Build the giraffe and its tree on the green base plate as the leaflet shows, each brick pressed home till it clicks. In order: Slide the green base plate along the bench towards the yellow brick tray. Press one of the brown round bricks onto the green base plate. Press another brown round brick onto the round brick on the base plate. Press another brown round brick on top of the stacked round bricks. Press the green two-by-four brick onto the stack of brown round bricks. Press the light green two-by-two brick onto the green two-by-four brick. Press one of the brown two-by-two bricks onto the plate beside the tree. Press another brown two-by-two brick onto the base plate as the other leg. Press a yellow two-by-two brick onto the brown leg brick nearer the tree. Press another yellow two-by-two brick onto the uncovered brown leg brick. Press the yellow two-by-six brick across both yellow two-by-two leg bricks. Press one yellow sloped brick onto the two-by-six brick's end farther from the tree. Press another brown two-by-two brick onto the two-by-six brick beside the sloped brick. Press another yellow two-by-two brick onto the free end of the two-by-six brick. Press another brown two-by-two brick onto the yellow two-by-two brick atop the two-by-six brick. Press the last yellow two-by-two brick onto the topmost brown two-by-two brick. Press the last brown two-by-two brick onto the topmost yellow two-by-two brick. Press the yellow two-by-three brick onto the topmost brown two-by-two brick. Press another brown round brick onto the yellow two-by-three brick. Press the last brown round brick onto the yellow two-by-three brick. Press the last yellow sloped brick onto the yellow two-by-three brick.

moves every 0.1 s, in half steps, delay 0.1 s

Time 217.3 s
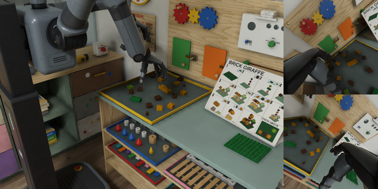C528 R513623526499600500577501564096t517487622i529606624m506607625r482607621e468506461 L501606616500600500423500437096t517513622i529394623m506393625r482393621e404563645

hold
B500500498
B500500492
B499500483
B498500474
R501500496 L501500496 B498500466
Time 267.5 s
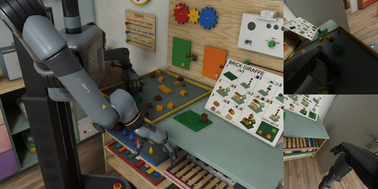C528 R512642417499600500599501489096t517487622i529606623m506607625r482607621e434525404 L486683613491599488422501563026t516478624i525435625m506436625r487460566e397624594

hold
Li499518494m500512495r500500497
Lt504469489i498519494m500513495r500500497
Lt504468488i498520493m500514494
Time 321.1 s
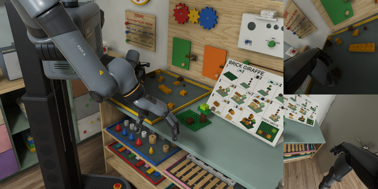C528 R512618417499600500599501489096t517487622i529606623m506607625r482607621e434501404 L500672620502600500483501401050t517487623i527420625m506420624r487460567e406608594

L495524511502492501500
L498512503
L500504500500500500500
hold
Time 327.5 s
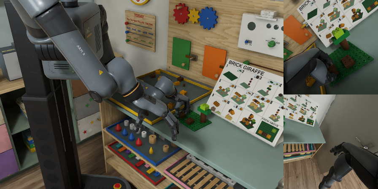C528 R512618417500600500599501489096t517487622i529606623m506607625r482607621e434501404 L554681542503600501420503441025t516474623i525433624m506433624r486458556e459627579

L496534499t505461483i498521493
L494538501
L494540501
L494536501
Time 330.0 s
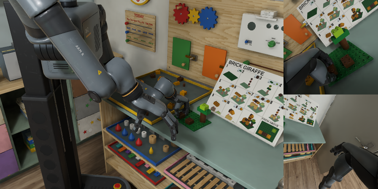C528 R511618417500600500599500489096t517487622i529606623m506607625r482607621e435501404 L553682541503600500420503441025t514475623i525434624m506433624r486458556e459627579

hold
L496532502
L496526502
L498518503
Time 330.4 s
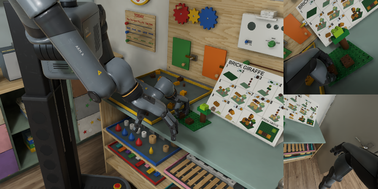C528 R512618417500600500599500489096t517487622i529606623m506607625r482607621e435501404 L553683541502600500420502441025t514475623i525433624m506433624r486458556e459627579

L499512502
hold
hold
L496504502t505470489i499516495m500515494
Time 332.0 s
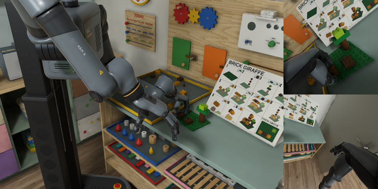C528 R512618417499600500599501489096t517487622i529606623m506607625r482607621e434501404 L553681542500600501420501441039t517481623i526426625m506426625r487460565e459627579

hold
Lt500498500i500503500m500503500r500500501
Lt500496500i499505500m500505500
Li499505500
Lt500496500i499505500m500505500
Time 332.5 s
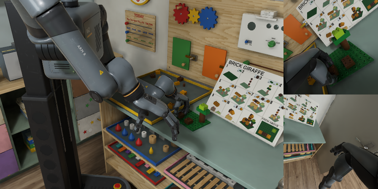C528 R512618417499600500599501489096t517487622i529606623m506607625r482607621e434501404 L553681542500600501420501441031t517478623i526430625m506430624r487460567e459627579

Lt500497500i499506500m500505500
Lt500501500i499506500m500499500
L500500500t501493499i500504499m500503499
Lt502476494i499510497m500510496r500500498
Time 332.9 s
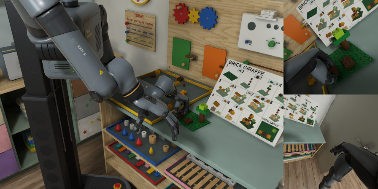C528 R512618417499600500599501489096t517487622i529606623m506607625r482607621e434501404 L553681542500600501420501441029t517479624i525434625m506432624r487460567e459627579

Lt504461485i499517493m500518492r500500497
Lt505459483i498520493m500518492
Lt505459482i498522492m500520491r500500497
Lr500500497
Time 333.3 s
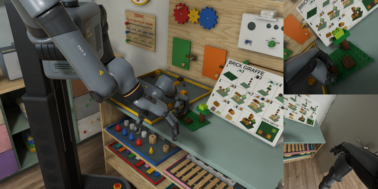C528 R512618417499600500599501489096t517487622i529606623m506607625r482607621e434501404 L553681542500600501420501441025t516475623i525434625m506433624r487460564e459627579

hold
Lr500500497
hold
hold
L500506500t506460482m500521491r500499497
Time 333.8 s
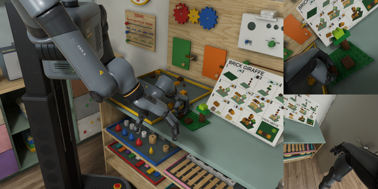C528 R512618417499600500599501489096t517487622i529606623m506607625r482607621e434501404 L553681542500600501420501441025t516475623i525434625m506433624r487460560e459627579

L500512500
L499518502
L499524502
L497528501499500502500r500498499
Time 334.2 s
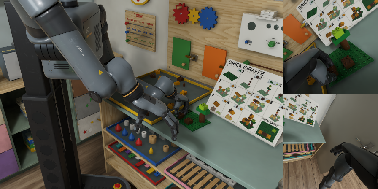C528 R512618417500600500599500489096t517487622i529606623m506607625r482607621e434501404 L553682542501600501420502441025t516475623i525434625m506433624r487459557e459627579

L497532501
L497532501
hold
L497524501
L499518502
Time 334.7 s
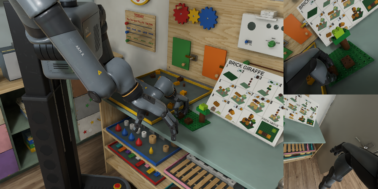C528 R511618417500600500599500489096t517487622i529606623m506607625r482607621e435501404 L553682542502600501420502440025t515475623i525435624m506434623r486457556e459627579

L500510500
L500506500
L500504500
hold
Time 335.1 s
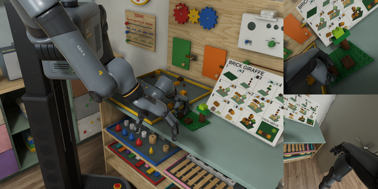C528 R512618417499600500599501489096t517487622i529606623m506607625r482607621e434501404 L553682542501600501420501441025t515476623i525435624m506434624r486457556e459627579

hold
L500502500t503478494i499511497m500510497
L500500500t499500500i500501500m500501500
Lt500501500i500499500m500499500
L500500500t500501500i500498500m500498500
Lt500501500i500498500m500498500
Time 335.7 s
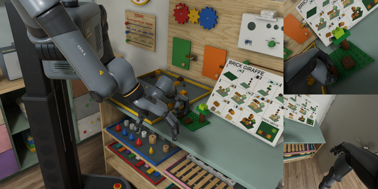C528 R512618417499600500599501489096t517487622i529606623m506607625r482607621e434501404 L553681542500600501420500441030t515479624i525432625m506432624r486457556e459627579

Lt500502500i500497500m500498500
Lt501507500i501492500m500492500r500502504
Lt501509500i501489500m500488500r500503506
Lt501507500m500491500r500502507
Lt501503500r500501506
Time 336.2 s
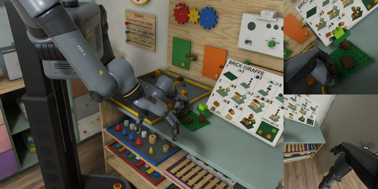C528 R512618417499600500599501489096t517487622i529606623m506607625r482607621e434501404 L553681542500600500420500441046t516485624i526424625m506422624r487459561e459627579

Li500498500r500500505
hold
hold
hold
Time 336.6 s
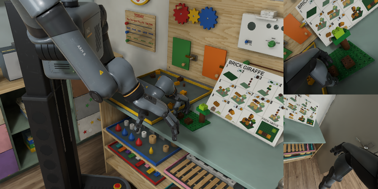C528 R512618417499600500599501489096t517487622i529606623m506607625r482607621e434501404 L553681542500600500420500441050t517487624i527420625m506420624r487460566e459627579

L498484499t500497500i500502500m500502500
L496468502500502500500t500495500e498498513
L480458513500514500500t500498500e482492538
L460458529500530500500
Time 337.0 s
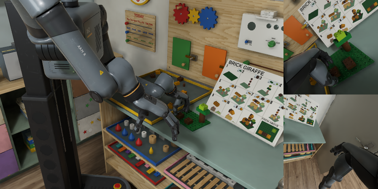C528 R512618417499600500599501489096t517487622i529606623m506607625r482607621e434501404 L551676543500600500417500444045t517484624i526422625m506422624r487460566e457627583

L435464546500548500500
L415472557500558500500
L414488559502560501500
L426504555502554501500e433408600
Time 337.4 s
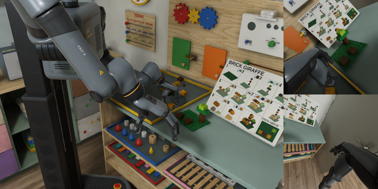C528 R512618417499600500599501489096t517487622i529606623m506607625r482607621e434501404 L535670554501600501402501480046t517484624i526422625m506422624r487460566e440615604

L447520544500542500500e456420574
L465528535500532500500
L481528521499520502500
L492522512
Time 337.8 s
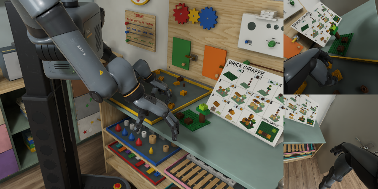C528 R512618417499600500599501489096t517487622i529606623m506607625r482607621e434501404 L527675561500600501400500505046t517484624i526422625m506422624r487460566e434602616

L499512504
L500504500500500500500
hold
hold
hold
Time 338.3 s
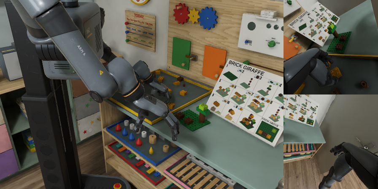C528 R512618417499600500599501489096t517487622i529606623m506607625r482607621e434501404 L526676562500600501400500506046t517484624i526422625m506422624r487460566e433602616

L499512502
L498524503
L499528502502498501500
L500526500
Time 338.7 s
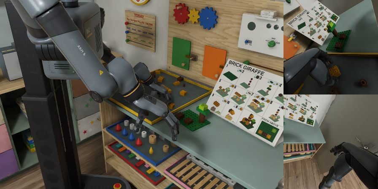C528 R512618417499600500599501489096t517487622i529606623m506607625r482607621e434501404 L526680562500600501400500505046t517484624i526422625m506422624r487460566e433604614

L499520502
L500512500
hold
hold
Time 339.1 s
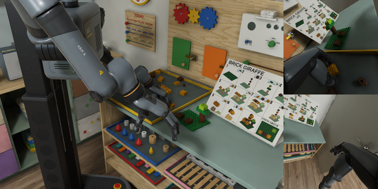C528 R512618417499600500599501489096t517487622i529606623m506607625r482607621e434501404 L526683562500600501400500505046t517484624i526422625m506422624r487460566e433605613

hold
Lt500495500i500505500m500504500
hold
Li499505500m500504500
Lt500496500i499506500m500504500
Lt500496500i499506500m500504500
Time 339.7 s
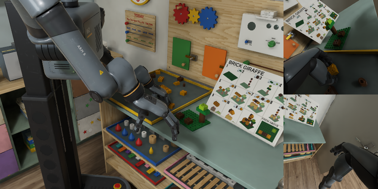C528 R512618417499600500599501489096t517487622i529606623m506607625r482607621e434501404 L526683562500600501400500505037t517480624i526427625m506426624r487460566e433605613

Lt500496500i499506500m500504501
Lt500496500i499506500m500504501
Lt500501500i500501500m500505500
Lm500506500
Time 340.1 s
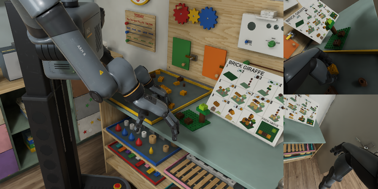C528 R512618417499600500599501489096t517487622i529606623m506607625r482607621e434501404 L526683562500600501400500505029t517478624i525433625m506431625r487460566e433605613

Lt501492498i499506498m500504498
Lt502474493i499514496m500509496r500500498
Lt504460485i498520493m500515493r500500497
Lt505457482i498522492m500518492
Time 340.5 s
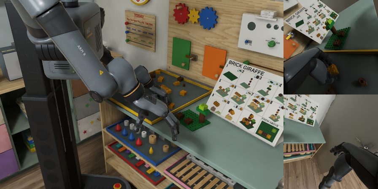C528 R512618417499600500599501489096t517487622i529606623m506607625r482607621e434501404 L526683562500600501400500505026t516477623i525434625m506434624r487460566e433605613

Lr500500497
Li498523492r500500497
hold
Lm500519491r500500497
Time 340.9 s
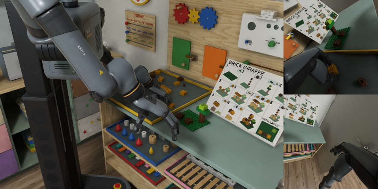C528 R512618417499600500599501489096t517487622i529606623m506607625r482607621e434501404 L526683562500600501400500505025t516475623i525434625m506433624r487459562e433605613

hold
hold
L499484502i498523491r500499497
L500468500500502500500
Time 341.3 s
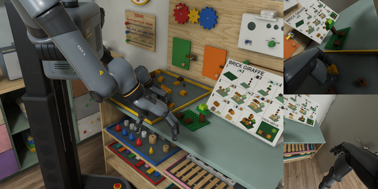C528 R512618417499600500599501489096t517487622i529606623m506607625r482607621e434501404 L526682562500600501400500505025t516475623i525434625m506433624r487459559e433605613

L508450491500508500500
L520440477500518500500
L544442455498534499500t507459482m500519492r500499499
L564454434497550501500
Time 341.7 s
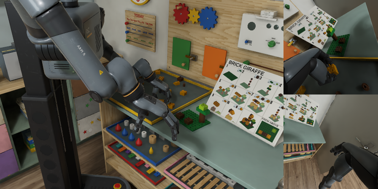C528 R512618417499600500599501489096t517487622i529606623m506607625r482607621e434501404 L531670557501600501402500519025t516475623i525434625m506433624r487458557e440600618

L580466418497558501500
L586476412497560501500
L586486415497558501500
L579496423497556501500
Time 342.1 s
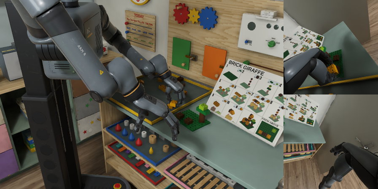C528 R512618417499600500599501489096t517487622i529606623m506607625r482607621e434501404 L548665540500600500419500558025t516475623i525434625m506433624r486458556e468597618

L566506435497548498500
L552518450497538498500
L531534470497526501500
L516540486498514499500
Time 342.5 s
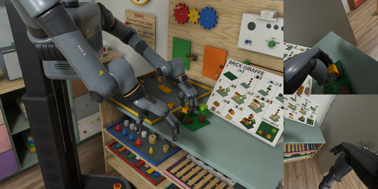C528 R512618417499600500599501489096t517487622i529606623m506607625r482607621e434501404 L559669529499600498439501579025t516475623i525434625m506433624r486458556e486595610

L506536494
L501524498
L498512499
hold
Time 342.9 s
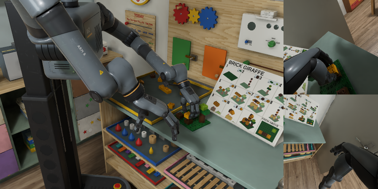C528 R512618417499600500599501489096t517487622i529606623m506607625r482607621e434501404 L560675528500600498441502580025t516475623i525434625m506433624r486458556e487597608

hold
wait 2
L502502504
L504504505
L503506502
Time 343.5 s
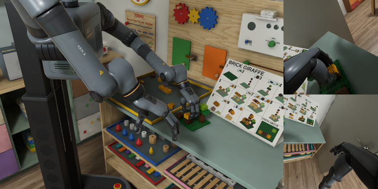C528 R512618417499600500599501489096t517487622i529606623m506607625r482607621e434501404 L560675529500600498441502580025t516475623i525434625m506433624r486458556e487597608

L502508501
L500510500
L500512500t508459482
L498514499
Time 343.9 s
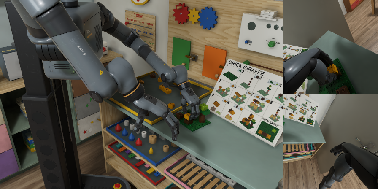C528 R512618417499600500599501489096t517487622i529606623m506607625r482607621e434501404 L561677529500600498441502580025t516475623i525434625m506433624r486458556e487598607

L497516501
L497520501
L496524502
L496526502
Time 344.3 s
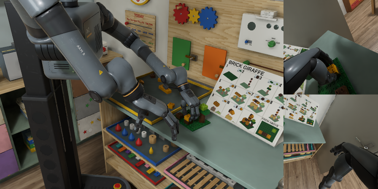C528 R512618417499600500599501489096t517487622i529606623m506607625r482607621e434501404 L561679529501600498441503580025t516475623i525435625m506434624r486458556e487599606

L496532502
L495532504t505459482m500519491
L495530504
L495524504
